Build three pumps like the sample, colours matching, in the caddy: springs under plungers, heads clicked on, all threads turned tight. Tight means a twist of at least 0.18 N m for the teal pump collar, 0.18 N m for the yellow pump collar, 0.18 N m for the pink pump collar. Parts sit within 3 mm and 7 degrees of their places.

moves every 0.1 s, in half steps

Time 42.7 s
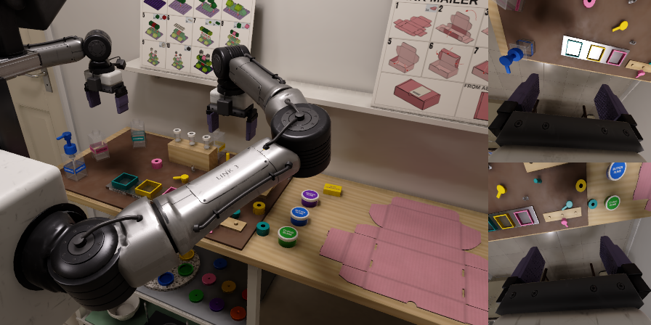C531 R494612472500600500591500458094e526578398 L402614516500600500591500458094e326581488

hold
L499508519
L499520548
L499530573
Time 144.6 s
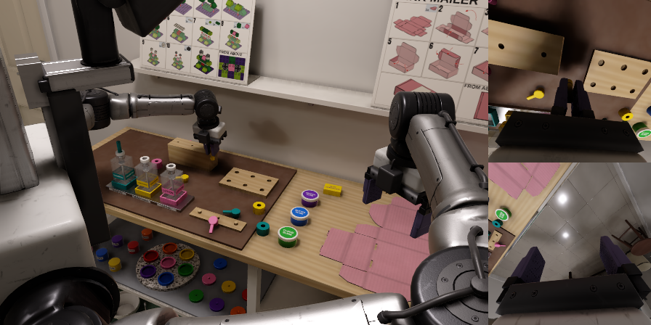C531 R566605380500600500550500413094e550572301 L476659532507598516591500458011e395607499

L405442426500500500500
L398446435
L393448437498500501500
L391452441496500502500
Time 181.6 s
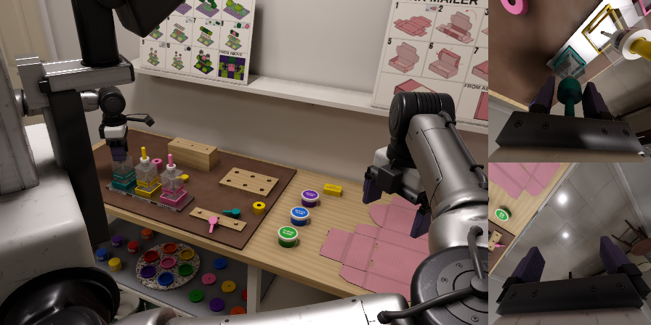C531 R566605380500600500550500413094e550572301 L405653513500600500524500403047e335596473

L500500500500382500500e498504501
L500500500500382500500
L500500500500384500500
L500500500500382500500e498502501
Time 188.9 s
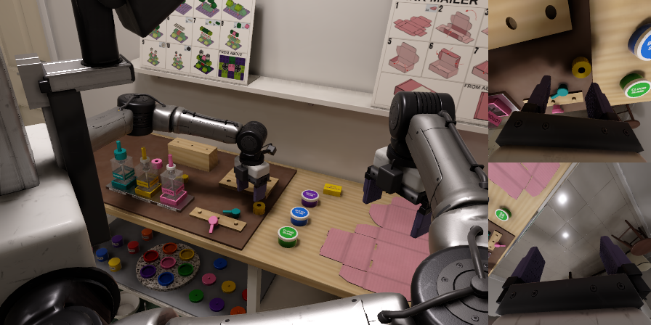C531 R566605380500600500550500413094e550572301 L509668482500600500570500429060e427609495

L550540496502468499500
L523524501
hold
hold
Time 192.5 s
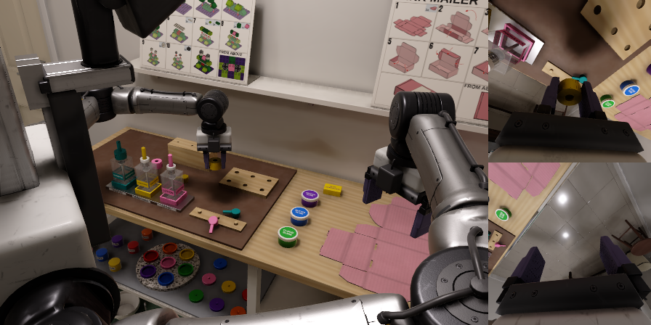C531 R566605380500600500550500413094e550572301 L478645491501600499599499510035e397601500

L382442530498428501500
L379452529501428502500
L375464529501428502500
L372476529501428502500
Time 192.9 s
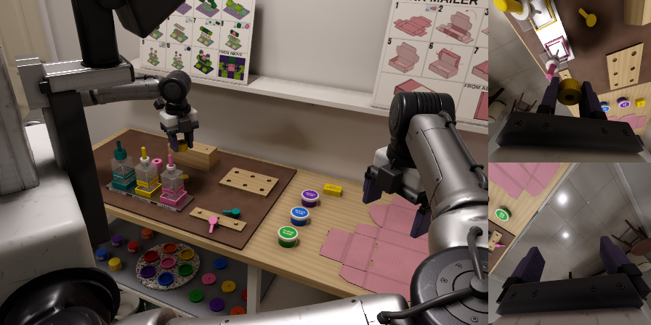C531 R566605380500600500550500413094e550572301 L453635497501600500581500558035e372597495

L377490528498430501500
L385502526499436503500
L413514520501452502500
L443522513501468502500
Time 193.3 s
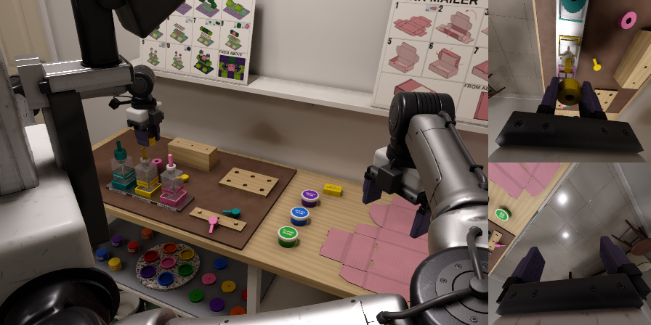C531 R566605380500600500550500413094e550572301 L430635503500600500548500588035e351595485

L473534505500484500500
L492540502
L500530500
hold
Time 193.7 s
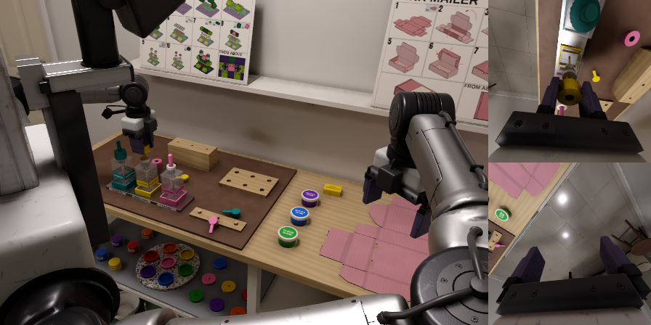C531 R566605380500600500550500413094e550572301 L427642503500600500542500591035e347595483

hold
hold
L500502500
L498506501
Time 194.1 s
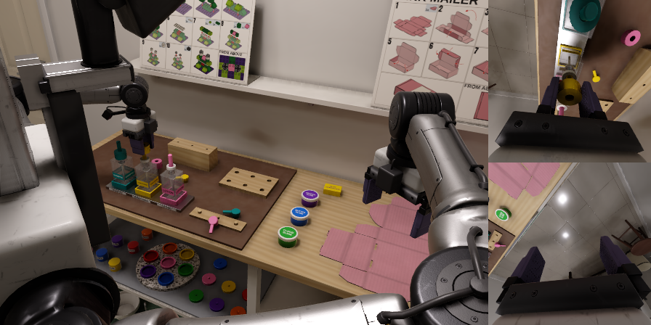C531 R566605380500600500550500413094e550572301 L427642503500600500542500591035e347595483

L497512499
L497514499
L500520500
L500526500e502508504
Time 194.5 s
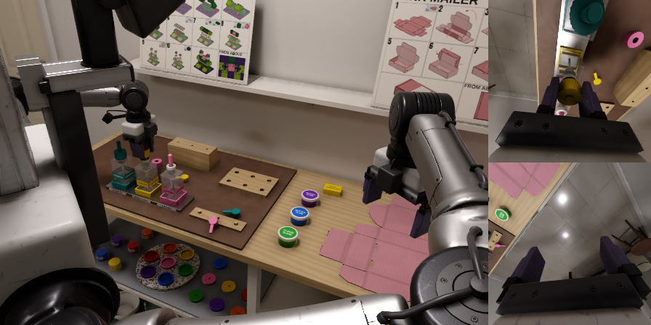C531 R566605380500600500550500413094e550572301 L426646503500600500542500591035e347595483

L500526500
L500522500
L500522500
L500520500
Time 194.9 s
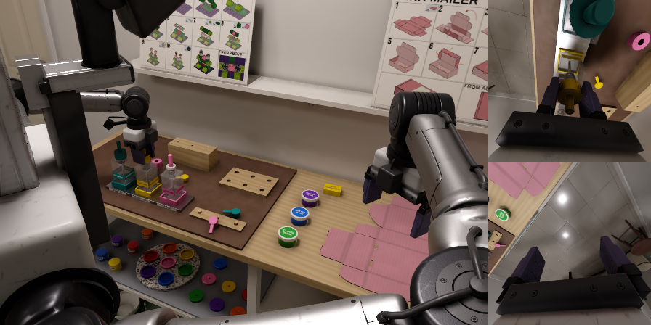C531 R566605380500600500550500413094e550572301 L426650503500600500542500591035e347596483

hold
hold
L501504497
hold
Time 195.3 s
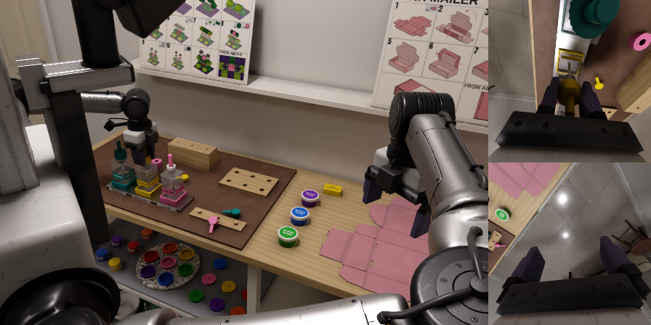C531 R566605380500600500550500413094e550572301 L426651503500600500542500591035e348596483

L499504498500506500500
L500502500500530500500
L501502502500558500500
L501502502500588500500
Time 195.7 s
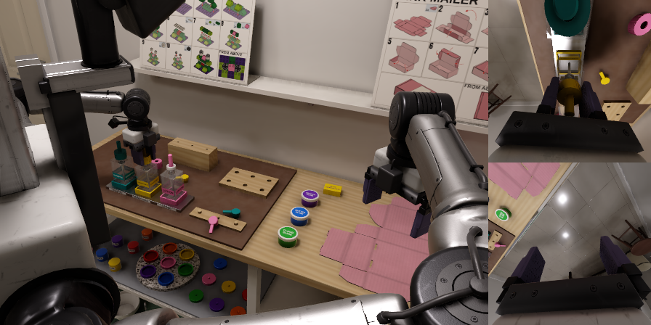C531 R566605380500600500550500413094e550572301 L426651504500600500565500576035e348596484

L500502500500612500500
L500502500500622500500
L500502500498622501500
L502502499498622501500e502506504
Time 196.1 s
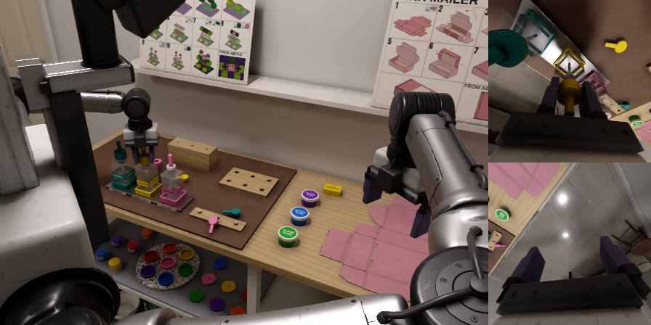C531 R566605380500600500550500413094e550572301 L427651504500600500600500501035e348595484

L502504499500624500500
L501504497500624500500
L499504498500622500500
L499504498498622501500
